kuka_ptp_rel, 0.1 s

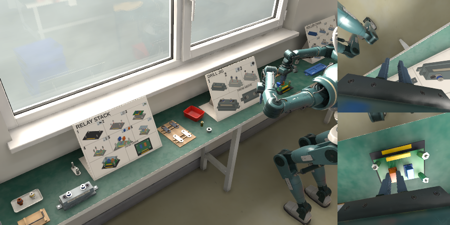R joints 83 28 -87 97 -97 90 -113, 460 -84 45, 1 1 -100, -3 100 1, 15. L joints 114 84 -104 134 99 -96 4, 303 320 129, 0 0 -100, 72 69 0, 24. Torso joints 273. Base. Camera -602 1675 1229, 64 -46 -61, -58 -81 0

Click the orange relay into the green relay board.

R: PTP_REL {A1 0.10, A2 0.03, A3 0.08, A4 0.07, A5 0.10, A6 0.12, A7 0.03}
R: GRIP(6.7)
L: PTP_REL {A1 -0.03, A2 0.03, A3 -0.03, A4 0.03, A5 -0.06, A6 0.04, A7 0.00}
